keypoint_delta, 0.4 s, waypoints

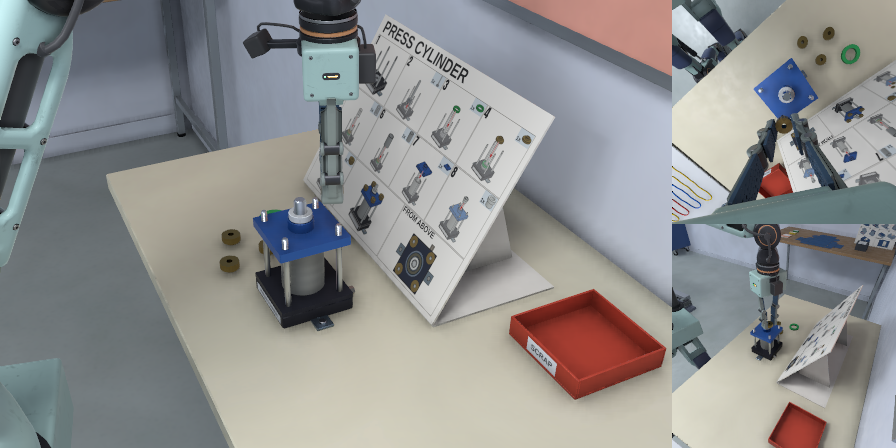R -11 484 863, 0 100 0, -5 0 100, 26. Base. Camera 1474, -1 54 84, 100 1 0

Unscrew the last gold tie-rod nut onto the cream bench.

R432493537494499525504500474 B500500500
